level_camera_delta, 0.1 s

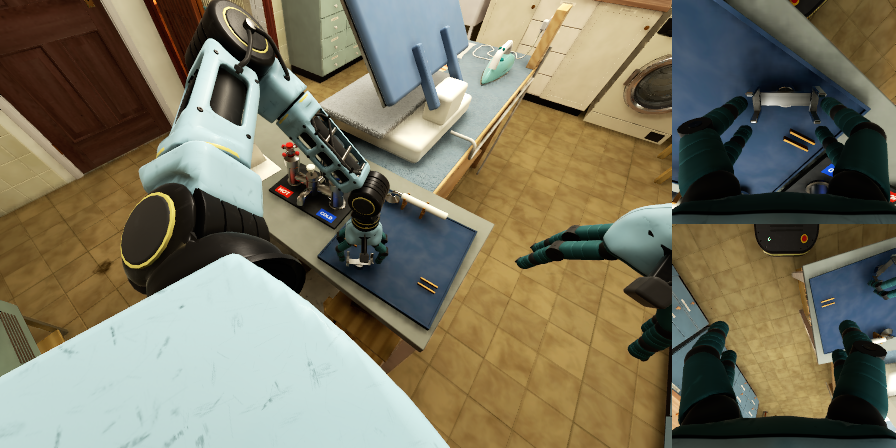R 301 302 120, 0 100 0, -59 0 81, 112, tips 19 -66 131, 19 66 131, -19 66 131, -19 -66 131. L 63 589 342, 0 100 0, -100 0 8, 76, tips 19 46 131, 19 -46 131, -19 -46 131, -19 46 131. Base. Head 54 53. Camera 633, 0 80 59, 100 0 0

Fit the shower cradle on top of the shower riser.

R500500500500500500500 L499507499500501500501t500500500i500500500m500500500r500501500 B500500500
